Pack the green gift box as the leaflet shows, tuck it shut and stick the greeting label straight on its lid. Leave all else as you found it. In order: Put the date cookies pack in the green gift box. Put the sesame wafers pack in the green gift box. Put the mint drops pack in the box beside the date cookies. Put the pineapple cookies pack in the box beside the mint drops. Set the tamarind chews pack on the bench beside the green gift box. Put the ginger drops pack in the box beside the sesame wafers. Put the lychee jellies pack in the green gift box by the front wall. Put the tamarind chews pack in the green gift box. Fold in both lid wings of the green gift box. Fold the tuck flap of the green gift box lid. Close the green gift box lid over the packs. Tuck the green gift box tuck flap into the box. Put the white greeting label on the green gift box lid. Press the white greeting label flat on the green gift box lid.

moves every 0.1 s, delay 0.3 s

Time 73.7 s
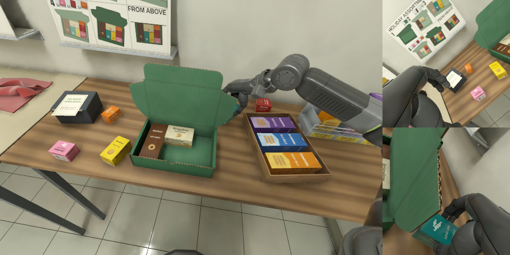C547 R538593360494600506430492571041t515519624i524575625m506575625r490541557l479541552e618560291 L388536277507598520469521407064t515493624i524413626m507413626r490460566l479461560e367544188 E478539

R500499500
Rr500501499
R500499500
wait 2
R513489494501497501500
R527479488502493502500
R540470477503489503500
R541470465503486504500
R531476451503485505500e525470442
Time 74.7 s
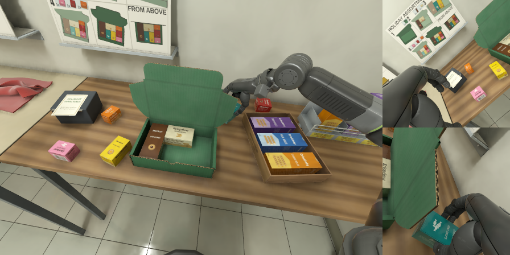C547 R543590358493600507428490568041t515519624i524575625m506575625r490542556l478541551e621558286 L388536277507598519469521407064t515493624i524413626m507413626r490460566l479461560e367544187 E478539

R515486442504485506500
R494495438504485507500
R477499441503484507500
R459501452502484506500
R447501463501485506500
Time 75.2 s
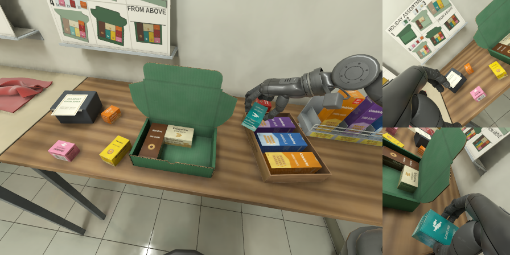C547 R553581335483598511415479548041t515519624i524575625m506575625r490542556l478541551e631544260 L388536276507598520469521407064t515493624i524413626m507413626r490460566l479461560e367544188 E478539

R439503477500487505500
R435504486500488505500
R434507494500490504500
R433508498501492504500
R433510501501494503500e460535567
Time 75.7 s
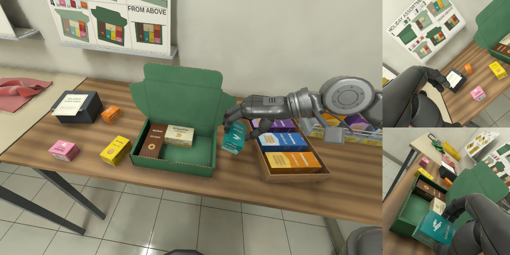C547 R528582319472596508408471526041t515519624i524575625m506575625r490542556l478541551e629548269 L388536276506598520469521407064t515493624i524413626m507413626r490460566l479461560e367544188 E478539

R435511504501494503500e454531561
R445510504501495502500
R459509504501497501500t502514498i499493499m500493499r500501500
R478505502501499501500
R492501501
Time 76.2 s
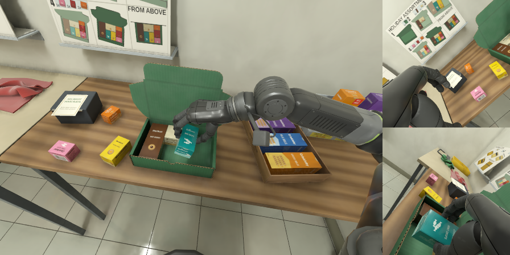C547 R497587319466594505407466515041t515519624i524575625m506575625r490542556l478541551e610564299 L388536277506598520469521407064t515493624i524413626m507413626r490460566l479461560e367544188 E478539

hold
hold
hold
hold
hold
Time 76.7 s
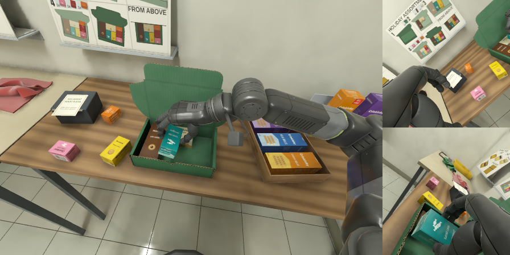C547 R490588320466594506407465514041t516519625i524575625m507575625r490543556l478541551e605566303 L388536277507598520469521407064t515493624i524413626m507413626r490460566l479461560e367544188 E478539

R502500500
hold
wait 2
R500505500500499499500
R500512500500498499500
R500519500
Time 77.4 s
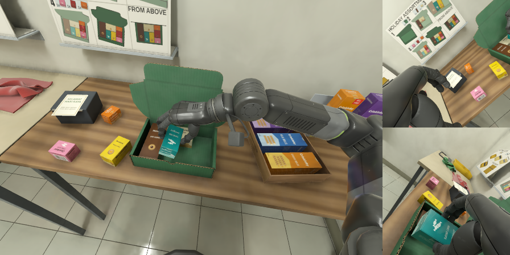C547 R491589320466594506407465514041t516519625i524575625m507575625r490543556l478541551e606566303 L388536277507598520469521407064t515493624i524413626m507413626r490460566l479461560e367544188 E478539

R500520500
R500522499
R500521499t500515497
R500519500
R499516501
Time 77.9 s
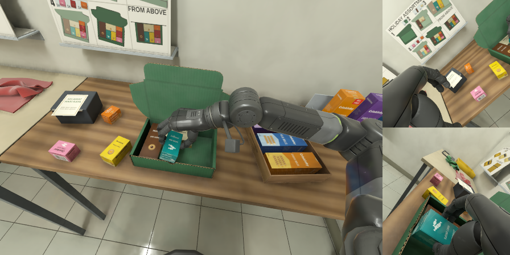C547 R490597320467594505407466512041t516519625i524575625m507575625r490543556l478541551e605569302 L388536277507598520469521407064t515493624i524413626m507413626r490460566l479461560e367544188 E478539

R497511502
R496507502t500511498i499495499m500495499
Rt500504500i500498500m500498500
Rt500499500i500501500m500501500
R501499500t500499500i500501500m500501500
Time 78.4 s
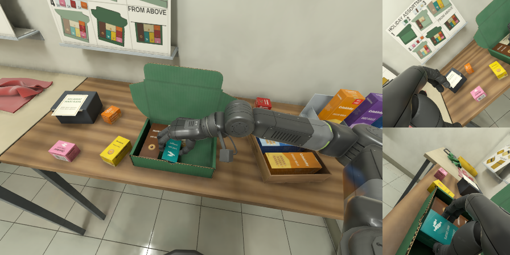C547 R489605321467594505407466512041t515519624i523575625m507575626r490543556l478541551e604573302 L388536277507598520469521407064t515493624i524413626m507413626r490460566l479461560e367544188 E478539

Rt500499500i500502500m500502500
Rt500498500i500503500m500502500
Rt500496500i500504500m500504500
Rt500497500
Ri500501500
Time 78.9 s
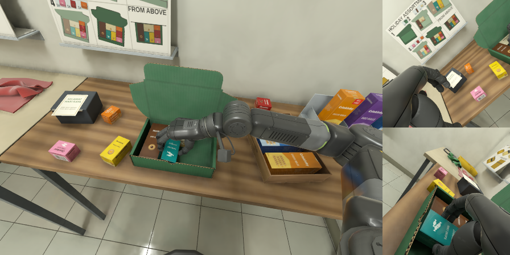C547 R489605321466594505407466512046t515516625i524578625m507578626r490543556l478541551e604573303 L388536277507598520469521407064t515493624i524413626m507413626r490460566l479461560e367544188 E478539

Ri500499500
R500498499
R500495499
R501491499
R501492500r500499502l500499501
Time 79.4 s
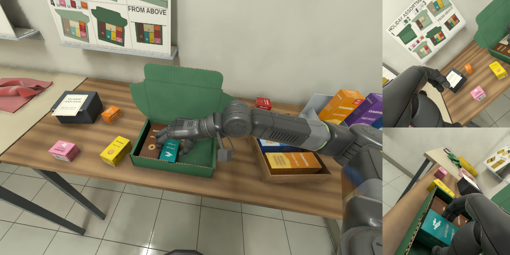C547 R489605321467594505407466512052t515514625i524580625m507581626r490543556l478541551e604573303 L388536277507598520469521407064t515493624i524413626m507413626r490460566l479461560e367544188 E478539

Rm500499500r500498503l500499503
Rr500497505l501498506
Rr500499506
Rl500500502
R501495499r500500504l500500502 L506505504500504500500i500501500m500501500
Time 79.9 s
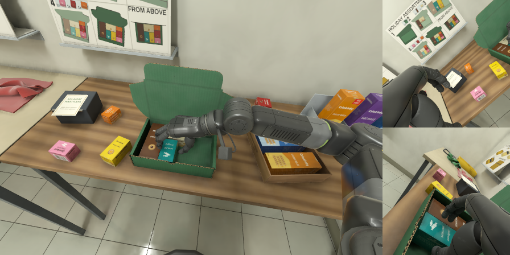C547 R489603321466594505407466512051t515514625i523580625m507580626r490541559l478540554e604572303 L388536277507598520469521407064t515493624i524413626m507413626r490460566l479461560e367544188 E478539

R501489499 L515515513499511500500
R501479499 L524528523498520501500t500498500m500502499
R501469500r500500501l500500502 L532537530497527501500t500499500m500500499
R513465499501500499500t500498500i500502500m500502500 L537542533498532501500t500498500i500501500m500501500
R535468497502500497500 L539542533498533502500t500499500
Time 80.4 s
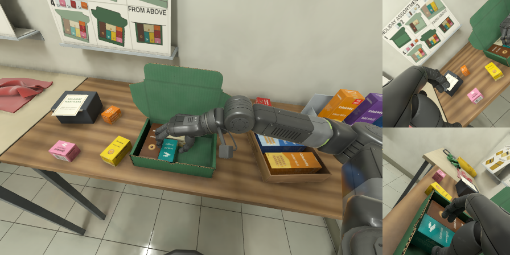C547 R489599321467594505407466512051t515514625i523580625m507580626r490540565l478539558e604571303 L393542281509598517457519412063t515492624i524414626m507415626r490460566l479461560e367544191 E478539

R555473495503500495500t500496500i500504500m500504500 L540541532498534502500t500498500
R564477495503500493500l501500500 L542539531498534503500t500500499e505506556
R566481497503501492500t500496500i500504500m500504500 L543539531499535503500t500499500i500501500e510507560
R565485500504501492500 L542538531500535503500t500501500e516508564
R565489505504501491500t500496500i500504500m500503500 L542538530500535503500
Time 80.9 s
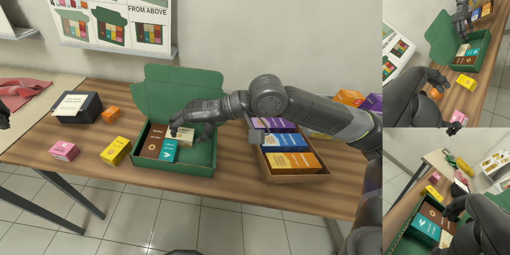C547 R507585320472596509405471512058t515510625i524583625m507584626r490540566l478539559e616560292 L412562297512599507416514448060t515490624i524415626m507415626r490460566l479461560e367547214 E478539

R566494509504500490500 L542538529500535504500
R564497515503500489500t500496500i500504500m500504500 L542539528500535504500
R563498522503501488500e509491473 L542540529501535504500e543512563
R559500528503501488500t500496500i500503500m500504500 L537537527501531504500e544509554
R555501534503502488500i500502500 L530530522502525503500
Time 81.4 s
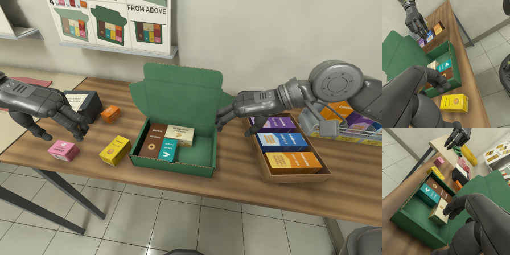C547 R539580323487598516402485511067t515506625i524588625m507588626r490540566l479539559e629547268 L432581311508600499400508505061t515491624i524416626m507415626r490460566l479461560e379552246 E478539

R550504540503502487500t500497500i500503500m500503500 L519520514501516502500
R544505546503502487500 L508509506501508501500
R538508551503501487500 L501501501
R532511555503501488500
R527515558503501489500
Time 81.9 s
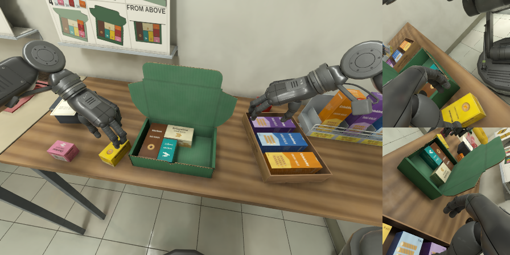C548 R566582341507598520401504514076t515501625i524592625m507593626r490540566l479539559e628548268 L445595320503600498409504541061t515491624i524416626m507415626r490460566l479461560e394556264 E478539

R523518560503502490500
R519520560503501490500
R517521561503501491500e468515544
R514521555502501492500
R511518544502501494500
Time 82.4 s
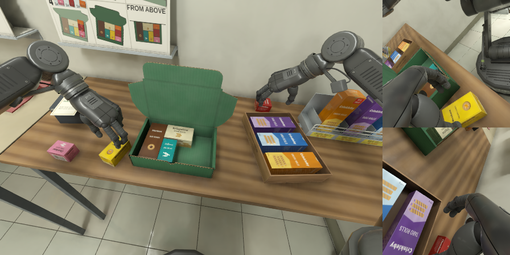C548 R580589369523594523403520516077t515501625i524593625m507593626r490540566l479539559e619557288 L445595321503600498409504541061t515491624i524416626m507415626r490460566l479461560e394556264 E478539

R506512529502500496500
R503505514
hold
hold
hold
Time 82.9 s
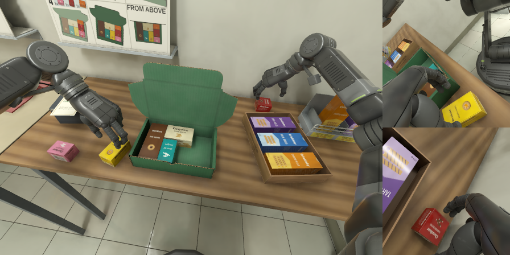C548 R586597388531592525405527516077t515501625i524593625m507593626r490540566l479539559e607560301 L445595320503600498409504541061t515491624i524416626m507415626r490460566l479461560e394556264 E478539

hold
hold
R498498499
R497497499 L499499499
hold
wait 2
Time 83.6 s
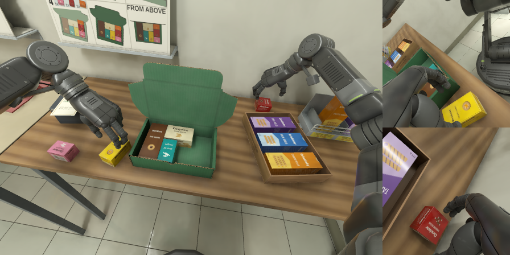C548 R585597388531592525405528517077t515501625i524593625m507593626r490540566l479539559e607560301 L445595320503600498409504541061t515491624i524416626m507415626r490460566l479461560e394556264 E478539

L499512499500499500500
L499524499
L499531499500499500500
L499527499
L499517499
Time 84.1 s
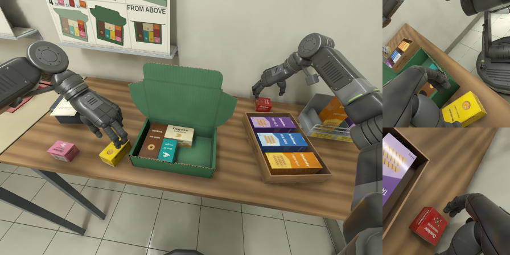C548 R585597388531592525405528517077t515501625i524593625m507593626r490540566l479539559e607560302 L444598321503600498408504540061t515491624i524416626m507415626r490460566l479461560e394558264 E478539

hold
L500499499501500500500
Lt500497500i500503500m500503500
Lt500491500i500508500m500509500
Lt500488500i500512500m500512500
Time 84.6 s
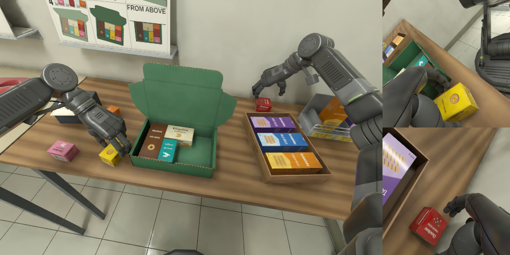C548 R585597388531592525405528517077t515501625i524593625m507593626r490540566l479539559e607560301 L444607321503600498408504540061t515491624i524416626m507415626r490460566l479461560e394562263 E478539

Lt500499500i500501500m500501500
Lt500494499i499503499m500503499r500500499l500499499
Lt501488498i499504499m500505498r500500497l500500497
L499498499t501483497i499508499m499509498l501500497
L500489499i499508499r500500497l501500497e500492501
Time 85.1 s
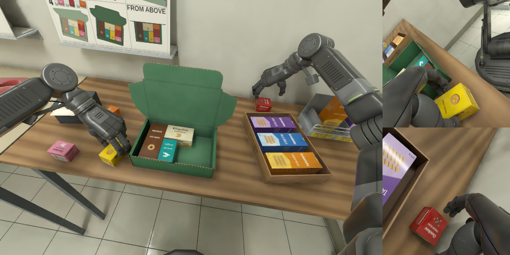C548 R585597388531592525405528517077t515501625i524593625m507593626r490540566l479539559e607560302 L444607321503600499408503540046t515484624i524423625m507423625r490460566l479461559e394562263 E478539

L500478499t501485498i499509499m500509498r500500497l501499497e500486502
L500467498m500508498e501482502
L499462498i500508499r500500497l500500498
L499472498t501484497r500499497l500500498
L500487499
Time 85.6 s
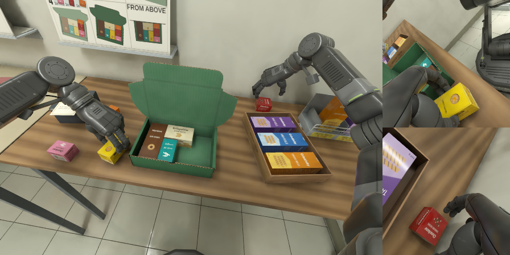C548 R585597388531592525405528517077t515501625i524593625m507593626r490540566l479539559e607560301 L444600321503600499408503540041t515481624i523425625m506425625r490460561l479460555e394558263 E478539

hold
Lr500499498l500499498
hold
L503491498501499501500
L509478497502497503500t500484497r499499499l500499499
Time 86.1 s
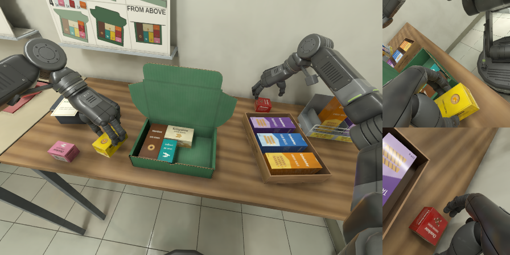C548 R585598389531592525405528517077t515501625i524593625m507593626r490540566l479539559e607560302 L444593321503600499408503540041t515481624i524425625m506425625r490459558l479460552e394555264 E478539

L523470496502496505500
L542473494503494506500e512479510
L557482494503493508500e519480513
L563489493503492509500e526481517
L564495493502492509500e533484520
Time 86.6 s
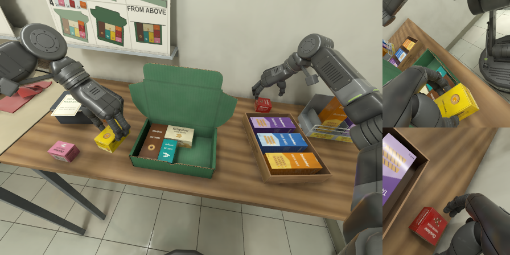C547 R585597389531592525405528517077t515501625i524593625m507593626r490540566l479539559e607560302 L453584320497600501406497535041t514481624i524425625m506425625r490458556l478458551e396549266 E478539

L564501493502492509500e537485520
L564506493502493509500e544485521
L563511493502493509500
L557512494502494507500
L545511495502495505500
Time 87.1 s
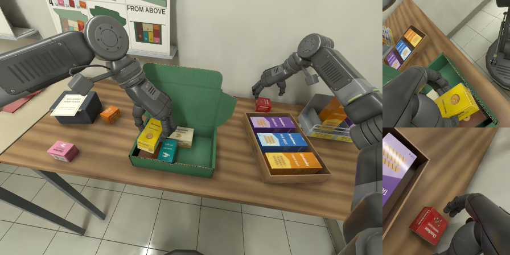C548 R585597388531592525405528517077t515501625i524593625m507593626r490540566l479539559e607560302 L483583318481598503404481522041t514481624i524425625m506425625r490458556l478458551e412541274 E478539

L529507496
L514503497
hold
L499499499
Lt502484497r500499500
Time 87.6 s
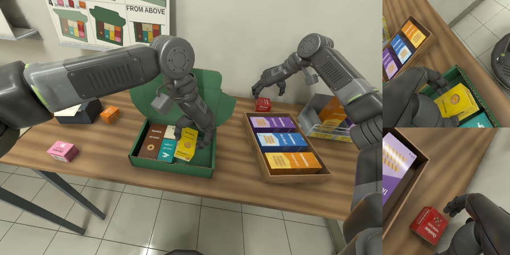C548 R585597388531592525405528517077t515501625i524593625m507593626r490540566l479539559e606560302 L502588316472596504405472515041t514481624i524425625m506425625r490458556l478458551e427539280 E478539

L499500499
L498504500
L496510502500499500500
L496516502e500507501
L497520500e501508502
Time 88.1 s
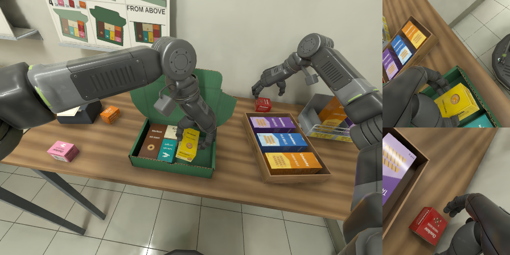C548 R585597388531592525405528517077t515501625i524593625m507593626r490540566l479539559e607560302 L502589316473596504405473515041t515481624i524425625m506425625r490457556l478458551e427540280 E478539

L499521499e501510502
L499521498e501512502
L499519499e502512502
L498517500e501510501
L496513501
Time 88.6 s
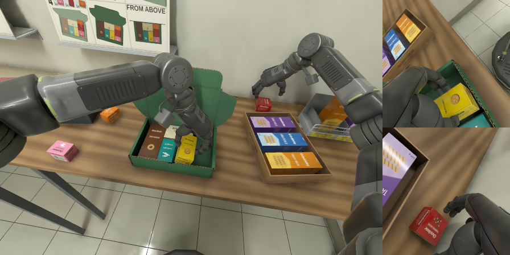C548 R585597388531592525405528517077t515501625i524593625m507593626r490540566l479539559e607560301 L502598317473596503405473514041t515481624i524425625m506425625r490457556l478458551e427544280 E478539

L495508501500500500500t501488498i499506499m500505499
L496503500t500496500i500502500m500502500
Lt500501500i500499500m500499500
Lt500501500i500499500m500499500
Lt500501500i500498500m500498500
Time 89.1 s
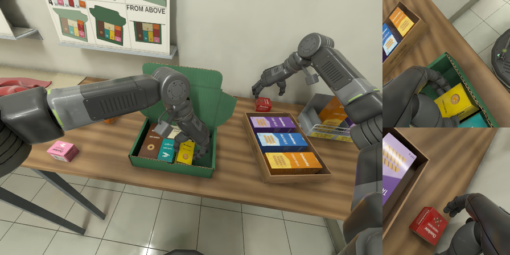C548 R585597388531592525405528517077t515501625i524593625m507593626r490540566l479539559e607560301 L500605318473596503405473514042t515482624i524425625m506425625r490457556l478458551e426547280 E478539

Lt500502500i500497500m500498500
Lt500503500i500496500m500496500
Li500498500m500498500
hold
hold
L500498499
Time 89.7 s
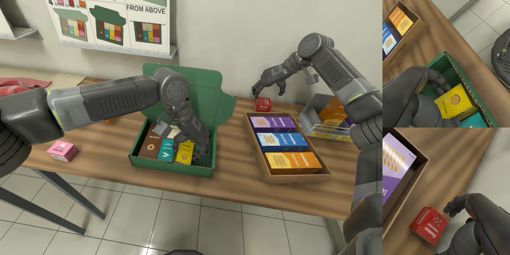C548 R585597388531592525405528517077t515501625i524593625m507593626r490540566l479539559e607560302 L500605318473596503405473514050t515486625i524421625m506421625r490457556l478458551e426548280 E478539

L500494499
L500491499
L500492499
Lr500502502l500501501
L499498499r500502506l501502505
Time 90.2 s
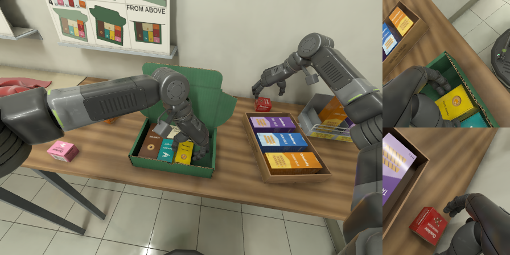C548 R585597388531592525405528517077t515501625i524593625m507593626r490540566l479539559e607560301 L500603318473596503405473514051t515486625i524421625m506421625r490457556l478458551e426547280 E478539

Lr500500505l500501504
Lr500501503l501501506
Lr500500502
R499501498 Lm500499500r500500502l501501504
R499511497 Lr500500502l500500502
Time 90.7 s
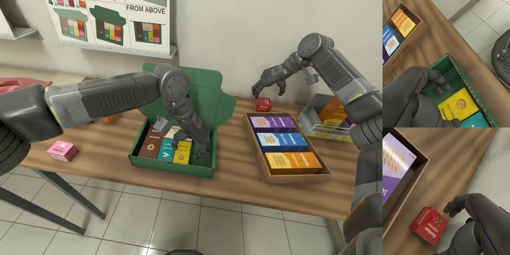C548 R585597388531592525405528517077t515501625i524593625m507593626r490540566l479539559e607560302 L500602318473596503405473514051t515487625i524421625m506421625r490459561l478460555e426546280 E478539

R499523497501499500500 Lr500500502
R499529497 Lr500500502
R499527498 Lr500500502
R499515499
R499505499
